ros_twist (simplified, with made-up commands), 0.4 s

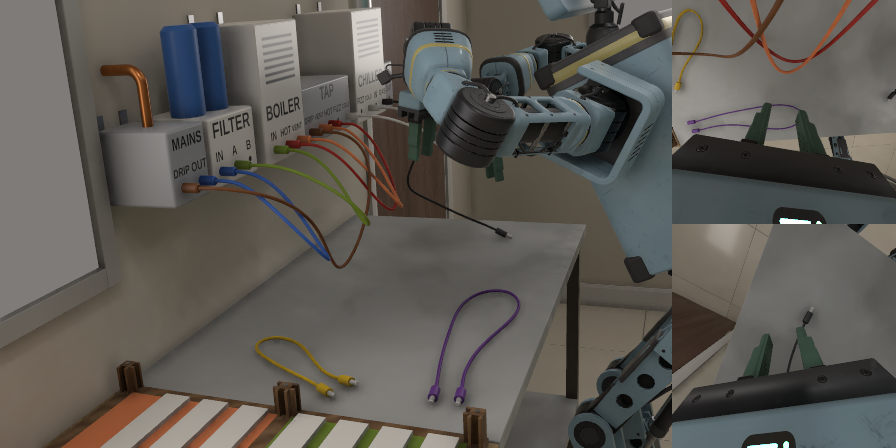R 409 -132 150, -7 -9 -99, -78 62 0, 35. L 357 348 309, 15 -2 -99, -10 -100 0, 35. Base. Camera -355 1685 613, 55 -79 -28, -83 -55 -7

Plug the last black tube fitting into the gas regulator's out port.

right_twist: {linear: {x: -0.085, y: 0.067, z: -0.144}, angular: {x: 0.10, y: -0.16, z: -1.27}}
right_gripper: {position: 0.035}
left_twist: {linear: {x: 0.000, y: 0.000, z: 0.000}, angular: {x: 0.00, y: 0.00, z: 0.00}}
left_gripper: {position: 0.035}
cmd_vel: {linear: {x: 0.000, y: 0.000}, angular: {z: 0.000}}
